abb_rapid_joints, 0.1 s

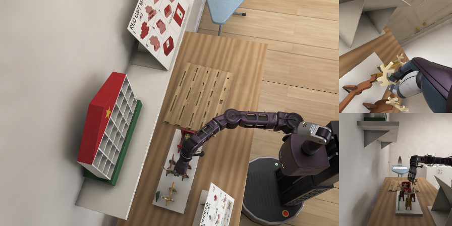R joints 94 12 -87 52 101 -57 -40, 660 26 209, 24 -9 -97, 31 95 0, 2, tips 12 34 104, 18 50 106, 3 47 105, -10 58 103, -23 59 92. Torso joints 651. Base. Camera 603 420 1794, 6 -42 -90, -100 2 -8
MoveAbsJ [93.6,12.2,-87.3,51.5,100.6,-56.7,-39.9], vmax, fine, tool0;
g_MoveTo 1.6;
Set_thumb [12.2,34.4,103.6];
Set_index [18.0,49.8,105.9];
Set_middle [2.5,47.5,104.9];
Set_ring [-10.5,58.0,102.6];
Set_little [-23.3,59.2,91.5];
Set_torso [651.1];
Set_base [0.0,0.0,0.0];

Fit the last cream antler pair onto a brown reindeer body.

MoveAbsJ [92.3,11.8,-87.2,51.2,100.0,-55.7,-40.7], vmax, fine, tool0;
g_MoveTo 0.4;
Set_thumb [11.8,42.8,100.6];
Set_index [17.8,46.1,105.0];
Set_middle [3.2,42.0,102.5];
Set_ring [-10.4,58.5,102.6];
Set_little [-23.2,59.8,91.8];
Set_base [-0.2,0.0,0.0];
